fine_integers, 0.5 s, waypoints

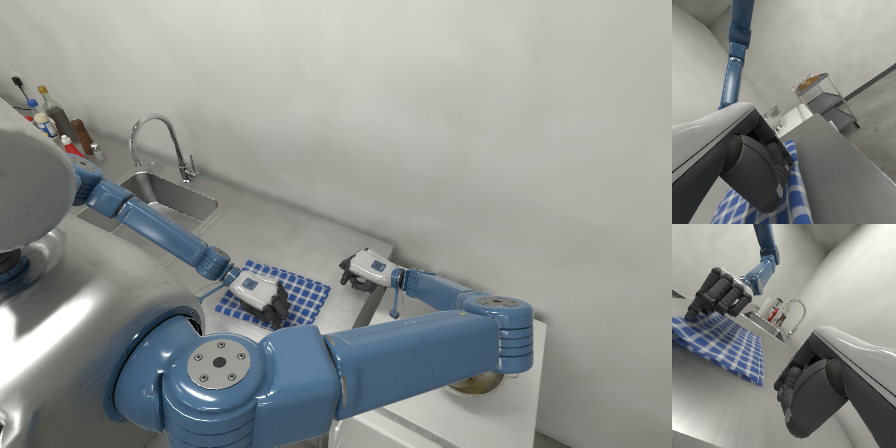R 675 -167 115, 5 53 -84, 7 84 54, 0, tips 30 62 114, 25 66 176, 9 62 106, -14 57 94, -31 55 85. L 443 -47 88, -1 -50 -86, 0 86 -50, 0, tips 30 -63 114, 24 -68 177, 9 -62 105, -15 -58 94, -31 -55 85. Camera -10 -437 1149, 63 29 -72, 45 -89 3
67522,-16660,11546,1315,29883,8697,0,2999,6230,11401,2504,6621,17630,890,6161,10561,-1405,5681,9415,-3137,5494,8516,44281,-4745,8787,21,-30224,8144,0,3002,-6277,11404,2443,-6783,17682,858,-6167,10533,-1455,-5754,9436,-3116,-5492,8458

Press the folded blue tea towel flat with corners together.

67542,-16696,11556,1315,29881,8701,0,2960,6301,11386,2479,6764,17708,878,6135,10630,-1421,5654,9448,-3147,5499,8520,47948,-4958,12187,70,-30269,8060,48,3061,-6257,11428,2451,-6742,17745,856,-6168,10525,-1460,-5756,9427,-3102,-5495,8450
